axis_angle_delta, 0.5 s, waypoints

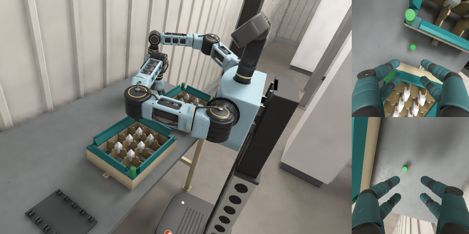R 574 -292 152, 0 0 -100, 98 20 0, 36, tips 19 -26 131, 19 26 131, -19 27 131, -19 -26 131. L 421 -37 151, 0 0 -100, -98 -21 0, 37, tips 18 26 131, 19 -27 131, -19 -27 131, -19 27 131. Base. Camera 33 848 760, 23 -79 -57, -91 -39 17

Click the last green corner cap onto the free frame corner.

right position: 0.0 0.1 -0.1; rotation: -0.59 -0.80 -0.12 0.1; thumb: 0.0 0.0 0.0; index: 0.0 0.0 -0.1; middle: 0.0 0.0 0.0; ring: 0.0 0.0 0.0
left position: 0.0 0.1 -0.1; rotation: -0.29 -0.18 0.94 0.5; gripper: 3.7; index: 0.0 0.0 0.0; middle: 0.0 0.1 -0.1; ring: 0.0 0.0 0.0
base: -0.5 0.6 -2.7
